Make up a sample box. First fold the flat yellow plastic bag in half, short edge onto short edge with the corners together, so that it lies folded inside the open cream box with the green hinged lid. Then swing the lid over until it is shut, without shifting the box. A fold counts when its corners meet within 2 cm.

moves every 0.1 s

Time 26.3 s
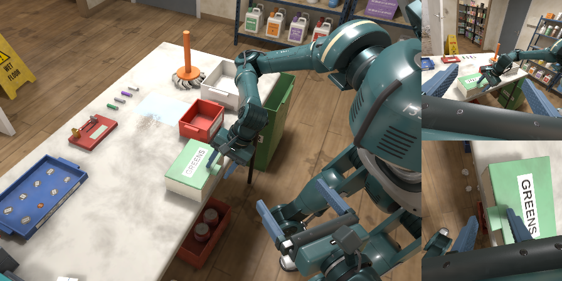C546 R504686398459591492415465540049e532645476 L535617331463507593593500538110e615658270

R503470502
R506463504500500500517
R510459506
R513460507500500500531e492479501
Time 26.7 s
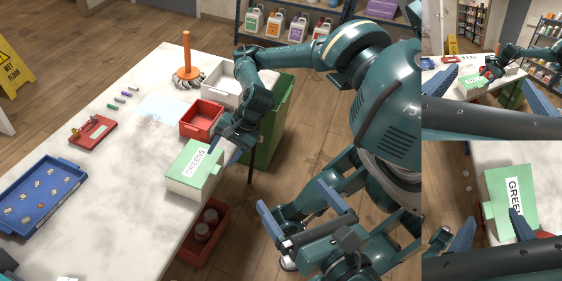C546 R506671399459591492415465540062e529640476 L535617331463507593593500537110e615658270

R516463508e491470504
R516467509501500500519e492466506
R513475507e495474504
R509484505e497482503
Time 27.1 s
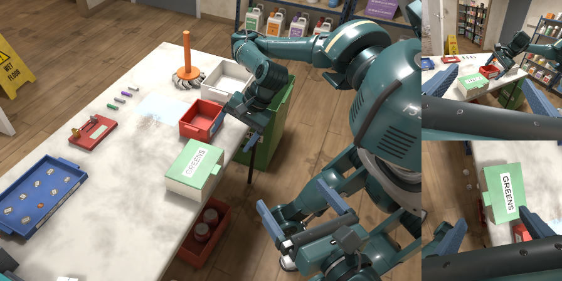C546 R512657403459591492415465540090e526628478 L535616331463507593593500537110e615657270

R505493502
hold
hold
hold
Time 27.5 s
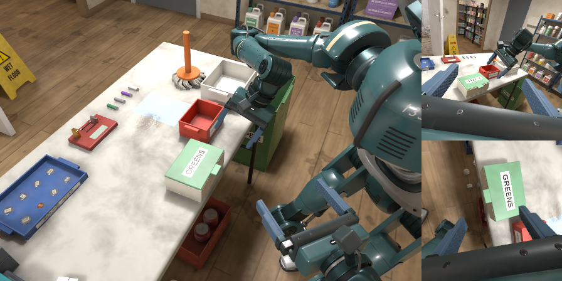C546 R514655403459591492415465540090e526626478 L535616331463507593593500537110e615658270

hold
hold
hold
hold
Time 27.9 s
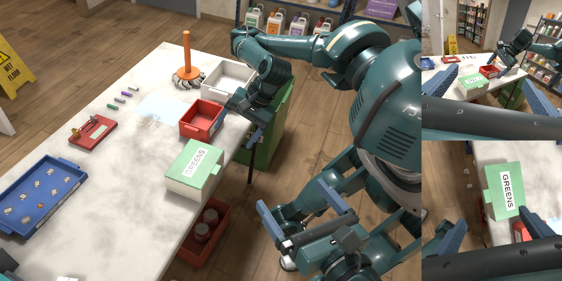C546 R514655403459591492415465540090e526626478 L535617331463507593593500537110e615658270

hold
